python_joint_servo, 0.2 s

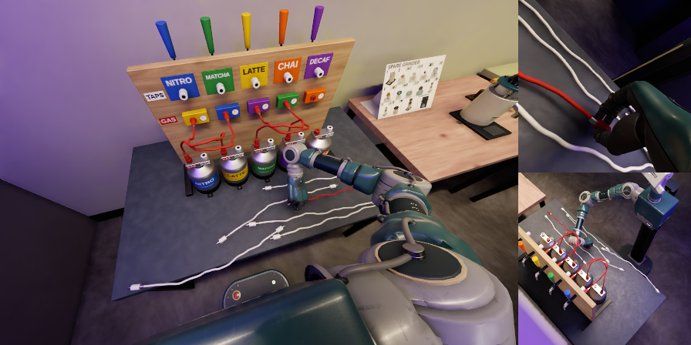R joints 38 49 -63 85 86 -103 -153, 372 -252 36, -3 17 -99, -100 -2 2, 12, tips 15 34 124, 23 61 125, 6 60 125, -10 42 57, -22 41 51. Torso joints 730. Base. Head -16 56. Camera 122 -25 719, 53 -15 -83, -28 -96 0
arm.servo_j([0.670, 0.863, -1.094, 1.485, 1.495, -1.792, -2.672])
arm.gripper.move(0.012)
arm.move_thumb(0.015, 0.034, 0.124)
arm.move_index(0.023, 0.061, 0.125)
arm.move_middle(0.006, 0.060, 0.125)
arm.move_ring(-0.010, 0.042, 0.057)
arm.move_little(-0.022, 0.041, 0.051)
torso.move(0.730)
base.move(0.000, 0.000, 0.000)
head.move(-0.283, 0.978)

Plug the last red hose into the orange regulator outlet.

arm.servo_j([0.689, 0.909, -1.060, 1.571, 1.532, -1.820, -2.588])
arm.gripper.move(0.000)
arm.move_thumb(0.016, 0.052, 0.118)
arm.move_index(0.023, 0.051, 0.122)
arm.move_middle(0.006, 0.050, 0.121)
arm.move_ring(-0.010, 0.043, 0.056)
arm.move_little(-0.021, 0.041, 0.051)
